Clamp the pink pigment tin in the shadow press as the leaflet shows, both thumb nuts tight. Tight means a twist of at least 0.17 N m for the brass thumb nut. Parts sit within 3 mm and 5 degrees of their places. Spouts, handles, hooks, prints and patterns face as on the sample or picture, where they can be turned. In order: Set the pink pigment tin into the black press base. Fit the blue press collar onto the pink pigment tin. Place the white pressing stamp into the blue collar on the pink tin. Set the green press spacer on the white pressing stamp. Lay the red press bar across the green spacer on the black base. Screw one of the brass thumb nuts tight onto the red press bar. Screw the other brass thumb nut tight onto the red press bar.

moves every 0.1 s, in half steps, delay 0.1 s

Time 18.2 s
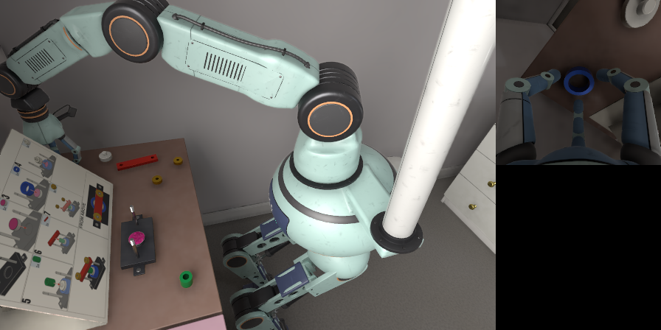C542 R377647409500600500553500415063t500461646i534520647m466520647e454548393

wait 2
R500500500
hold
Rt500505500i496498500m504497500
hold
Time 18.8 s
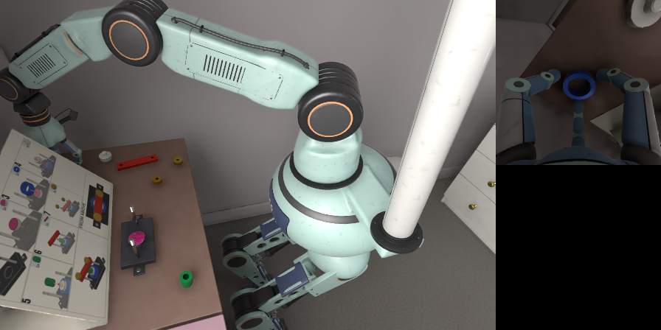C542 R377649409500600500553500415063t500461646i534520647m466520647e454550393

Rt500505500i496498500m504498500
Rt500505500i496498500m505498500
Rt500505500i496498500m505498500
Rt500505500i496498500m504497500
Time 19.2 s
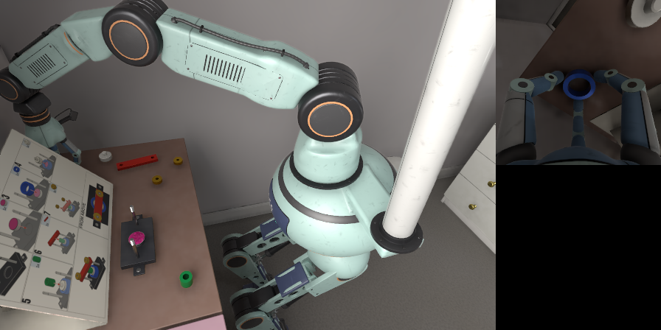C542 R377649409500600500553500415052t500467646i530517647m470517647e454550393

Rt500505500i496497500m504497500
Rt500502499i496498499m504498499
Rt500506498i492495497m509495497
Rt500509497i487492495m513493495
R500498500t500510497
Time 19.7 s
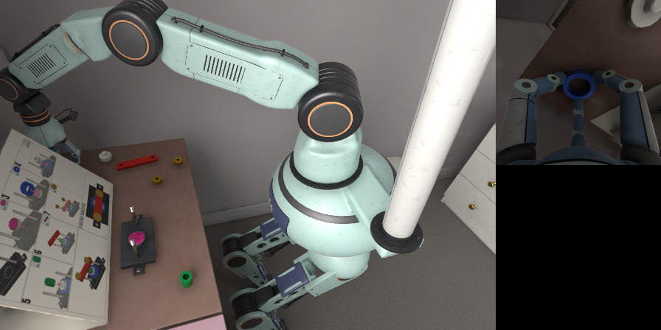C542 R377649409500600500553500415046t500470647i528516647m473516647e454550393

R500490500
R504482500i488494496
R514472503
R526466505
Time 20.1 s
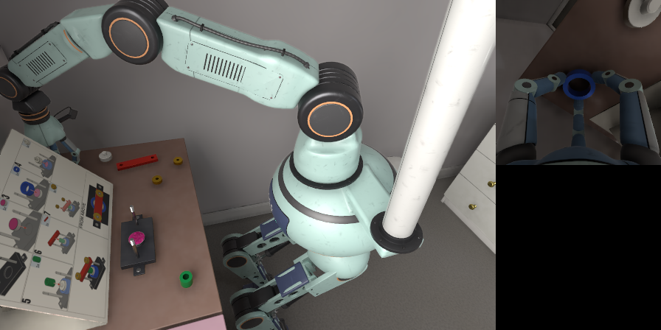C542 R377647409500600500553500415045t500470646i528516646m474516646e454548393

R544466508500504500500
R564472513499508498500
R582476516499516498500
R593480516500522500500
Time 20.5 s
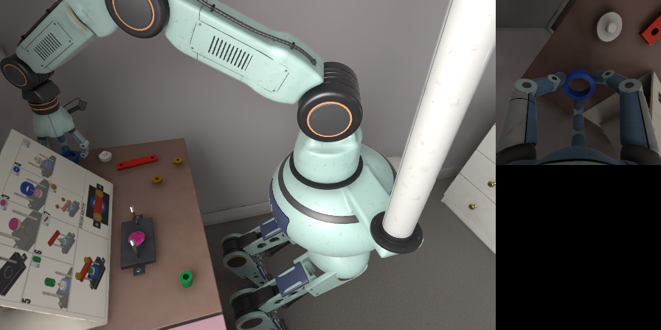C542 R386641410500600500551500414045t500471646i528516646m474516646e460535393

R588482509500522500500
R578484501499518498500
R570486486501518497500
R562484472501518497500
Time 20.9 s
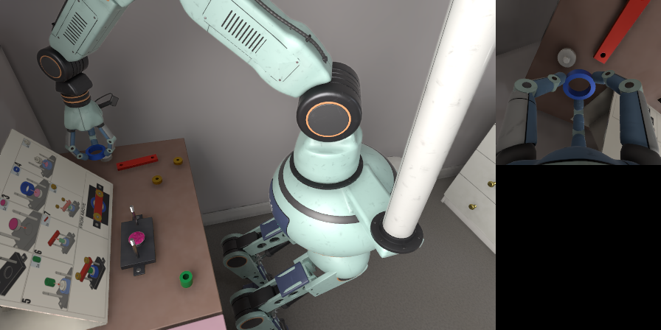C542 R405637412499600500537500407045t500471646i528516646m474516646e469519393

R554482457499518498500
R548480444499518498500
R547480429499522498500
R548478416499524498500
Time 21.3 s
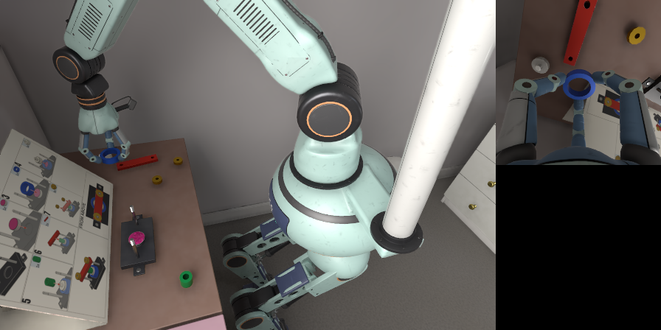C542 R417633403499600500524500403045t500471646i528516646m474516646e477509387

R547476409499524498500
R547476409499526498500
R546478412500526500500
R545476410500524500500m511492496
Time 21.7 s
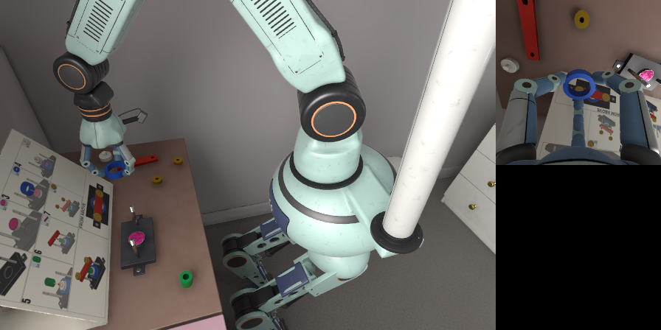C542 R428628384500600500505500400045t500471646i528516646m474516646e485501379

R547476409499524498500
R547478414499524498500
R540486423497522499500
R534494434497516499500
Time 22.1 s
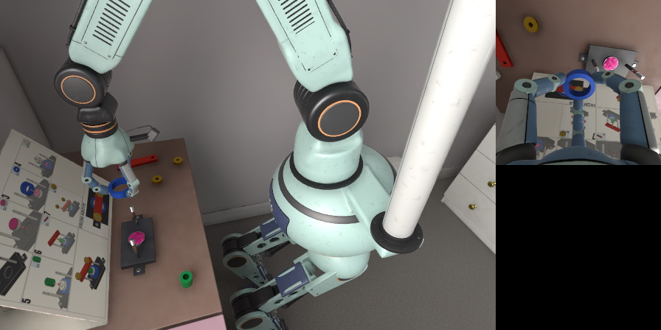C542 R438623365500600501487501401045t500470646i527516646m474515646e494496372

R526506446499512498500
R520518459
R516532470498504501500
R512544478
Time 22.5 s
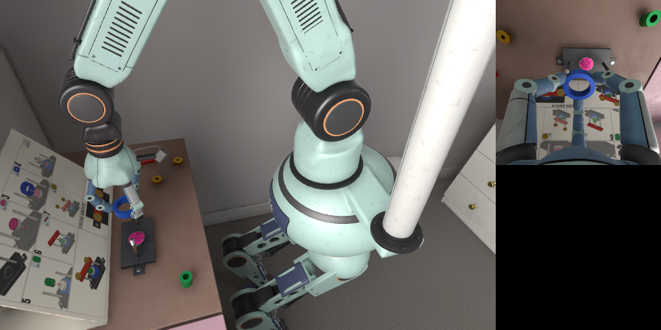C542 R444625353500600501478501403045t500470646i527516646m474515646e496495368

R507560486
R504570494499500498500
R501560497
R500542500
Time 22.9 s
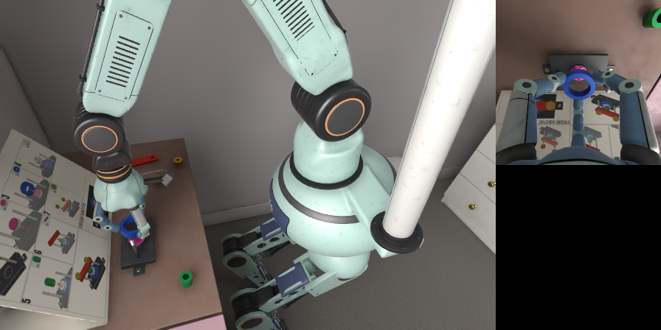C542 R446637350500600500476500403045t500470646i527516646m474515646e489501365

R500520500
R500506500
hold
hold
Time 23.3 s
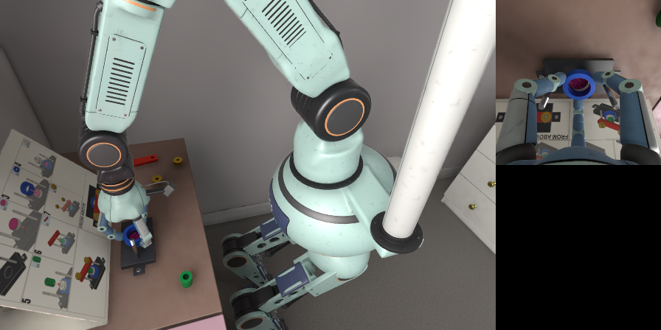C542 R445643350500600500476500403045t500470646i527516646m474515646e485504363

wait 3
R499500503
R499502503
R498504501
R500506500
R500506500
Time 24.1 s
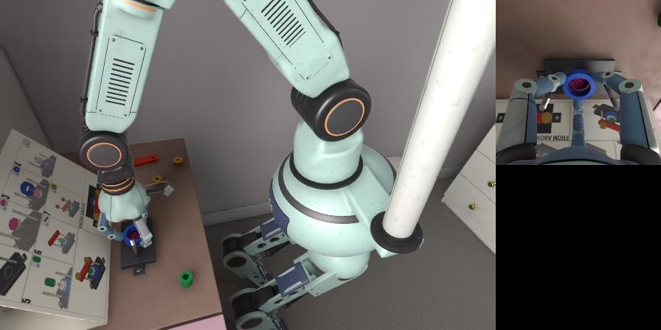C542 R445643350500600500476500403045t500470646i527516646m474515646e484504363

R500506500m512494496
hold
hold
hold
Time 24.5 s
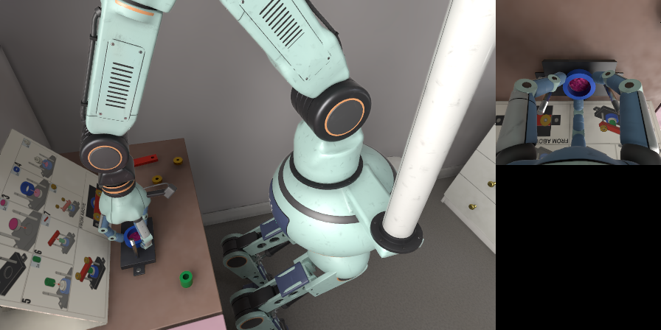C542 R445644350500600500476500403045t500471646i527516646m474516646e483505363

R500502500
R500506500
R500508500
R500508500
hold
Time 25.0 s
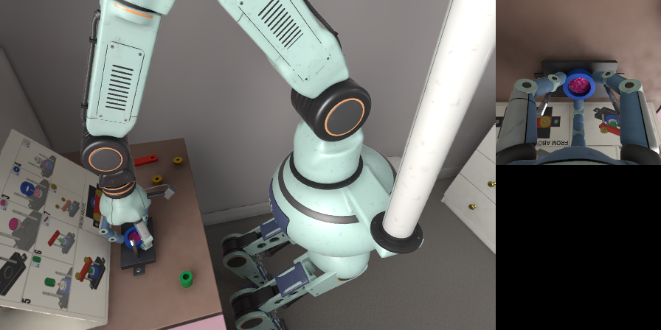C542 R445645350500600500476500403045t500471646i527516646m474516646e483506363

hold
Rt500507498i491495497m509494497
Rt500502499i497498499m503498499
Rt500499500i501501500m499501500
Rt500497500i503502500m497502500
Rt500495500i504502500m496502500
Rt500494500i504502500m495502500
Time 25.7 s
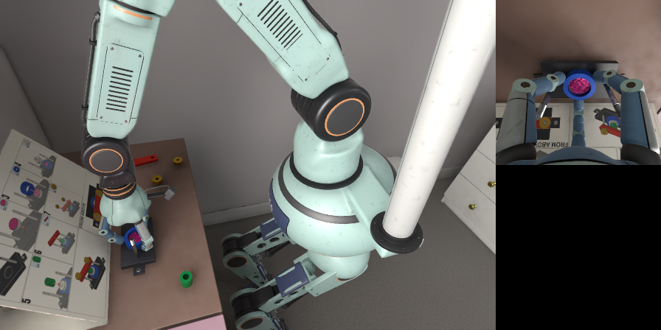C542 R445646350500600500476500403050t500468646i530517647m472517647e482506363

Ri502501500m497501500
hold
Ri499500500
hold
R500496500
R499484503
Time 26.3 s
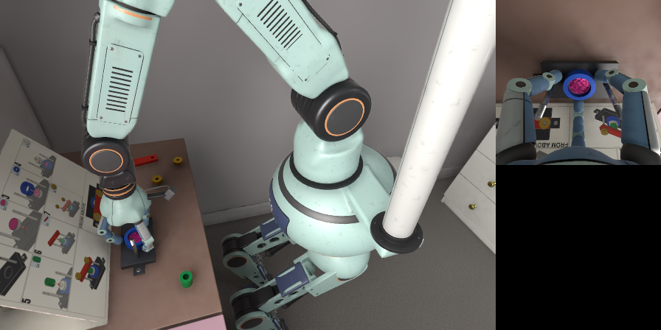C542 R445646350500600500476500403058t500463646i532519647m468518647e482506363

R500472506
R501466517
R501468530
R500476548
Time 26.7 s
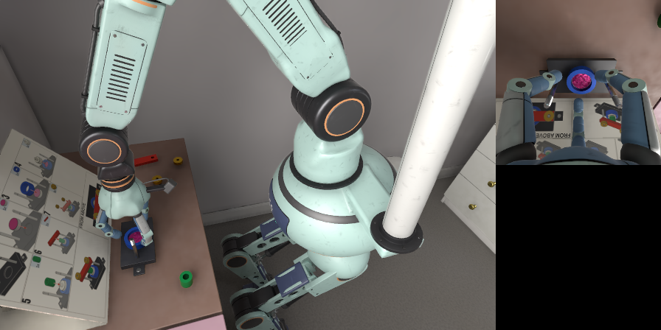C542 R445641352500600500476500403058t500463646i532519647m468518647e486503365

R499484565
R494490580
R486494588
R472496591
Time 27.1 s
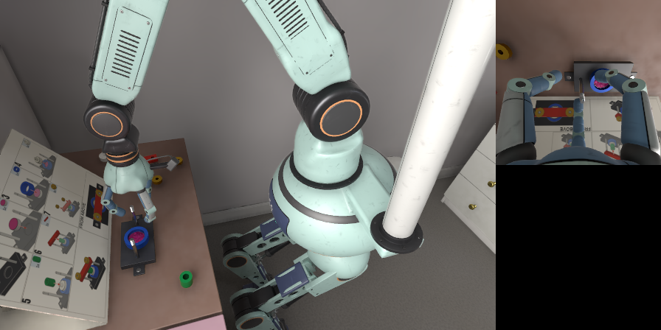C542 R445637365500600499476499403058t500463646i532519647m468518647e488500371

R458498588
R444498585
R436498582
R430496583
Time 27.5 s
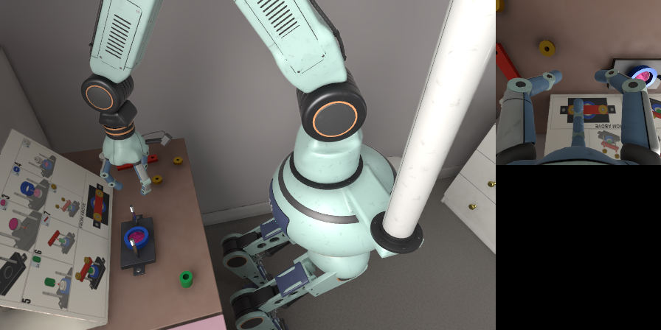C542 R437636384501600499476499403058t500463646i532519647m468518647e485502379

R429498581
R430498578
R430498578
R430498578
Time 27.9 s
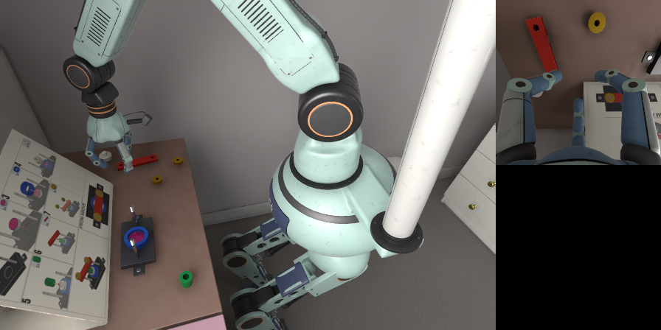C542 R422635402501600499476500403058t500463646i532519647m468518647e477509387

R433500575
R445504561
R459508547
R473514528
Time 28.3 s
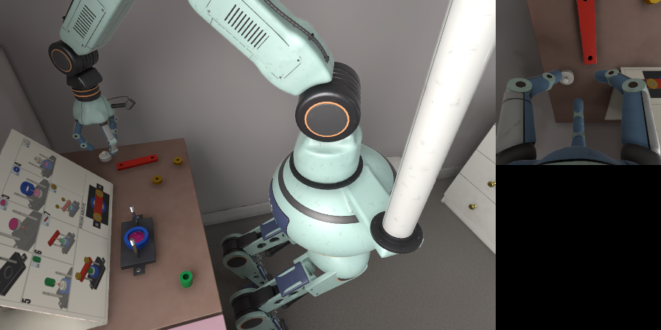C542 R408636418501600499476500403058t500463646i532519647m468518647e470518395

R485516517501500502500
R494512507
hold
hold
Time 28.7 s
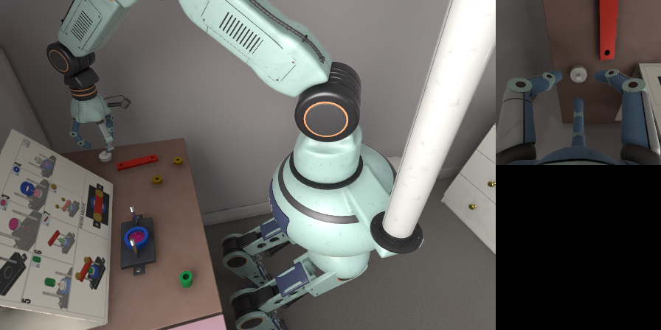C542 R404638422500600500476500403058t500463646i532519647m468518647e467523398

hold
hold
R499504498t500512500i490494500m510494500
R497508499
R497512499t500512500i490494500m511494500
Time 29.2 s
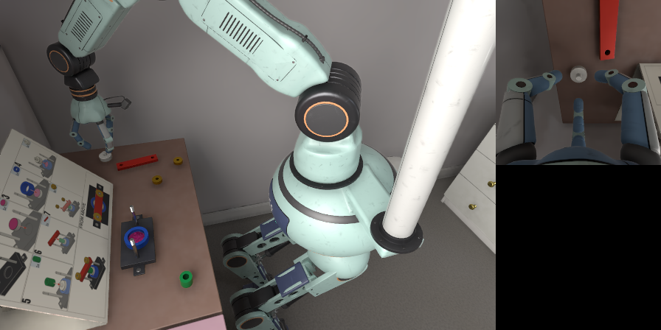C542 R404639422500600500476500403053t500465647i530518647m470518647e467523398

R498516501t500503499i496497499m504498499
R498518501t500506498i492495497m508495497
R498518501t500501500i498499500m502499500
R500516500t500504500i496498499m505497499
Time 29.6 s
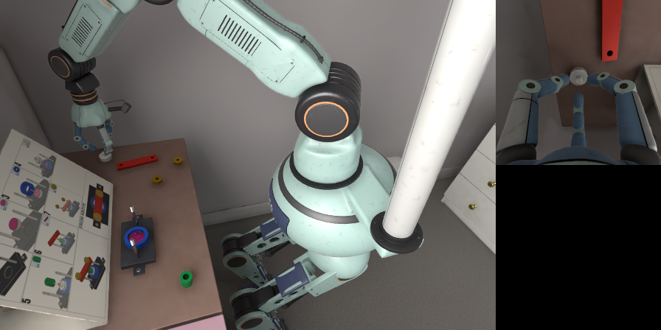C542 R403642422500600500476500403030t500476646i520511646m480512646e466525398

R500512500t500500501i501501501m499501501
R500508500t500502499i497499499m502499499
R500506500t500499501i501501501m498501501
R500506500
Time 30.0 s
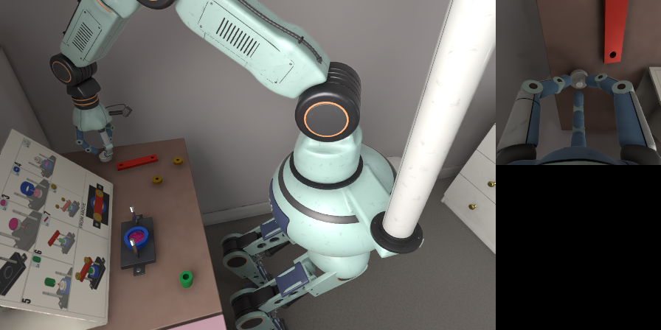C542 R403645422500600500476500403025t500479646i518510646m483510646e465527398

R500506500
R500504500
hold
hold
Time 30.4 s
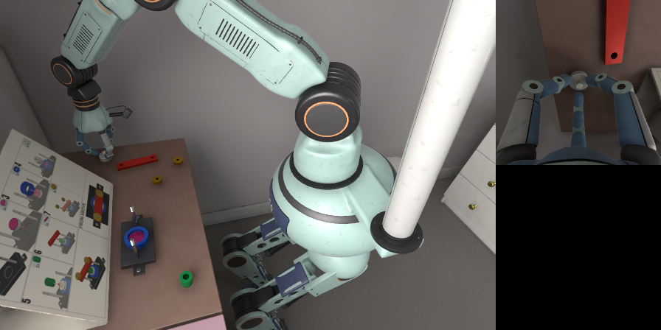C542 R403646422500600500476500403027t500478647i518511646m481511646e465527398

Rt500506500i496497500m504498500
hold
Rt500506500m504497500
Rt500506500i496498500m504497500
Rt500506500i496498500m504497500
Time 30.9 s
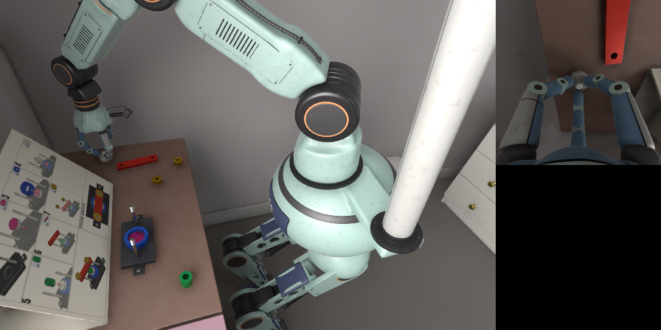C542 R403646422500600500476500403018t500484647i515509646m485509647e465527398

Rt500506500i496498500m504498500
Rt500506500i496497500m505498500
Rt500501500i500499500m505498500
Rt500504498i496497498m504498498
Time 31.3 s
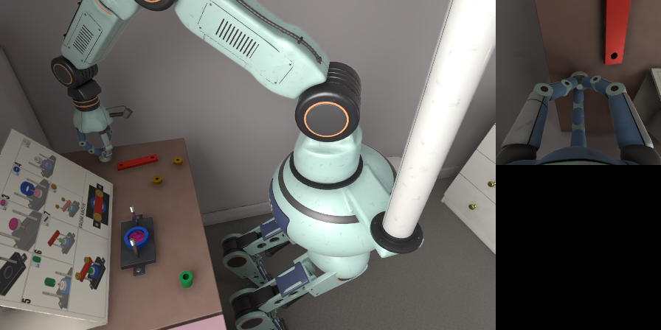C542 R403646422500600500476500403009t500490648i512507647m488507647e465527398

Rt500507496i491495495m508495495
R500500500t500507496
R501490497
R502478495
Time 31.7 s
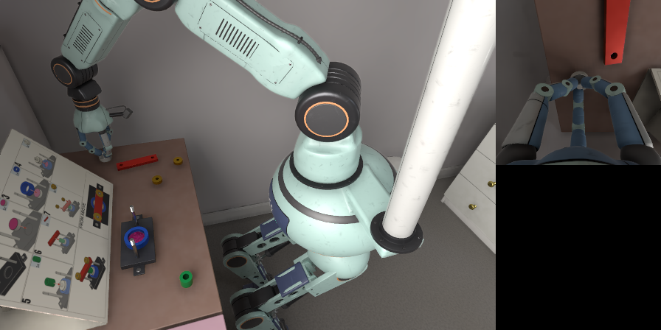C542 R403646422500600500476500403007t500491647i511507647m489506647e465527398

R507468486
R515462474
R528460456
R538462439i491495495m508496495
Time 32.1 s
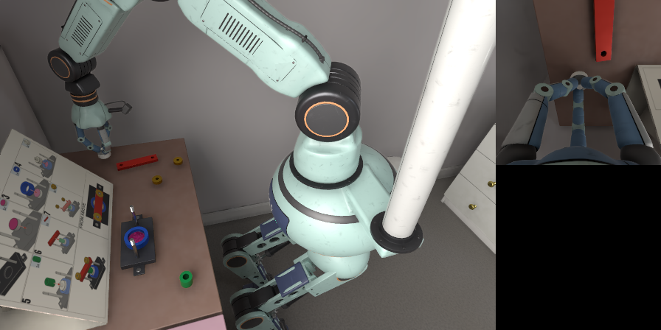C542 R405640419500600500476500403007t500491647i511507647m489506647e468522396

R544466424
R549468415t500507497m509495495
R551470412t500507496i490494494
R552470412t500508496m510494494
